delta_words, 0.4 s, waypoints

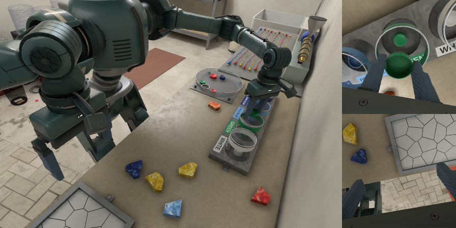R -148 329 265, 0 100 0, -52 0 -85, 110. L 337 454 589, -1 100 1, -93 0 -38, 39. Base. Camera 585, 5 64 77, 100 -7 0

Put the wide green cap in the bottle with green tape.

R right 0 L right 4 down 67 near 8 cw 1 open 15 B500500500
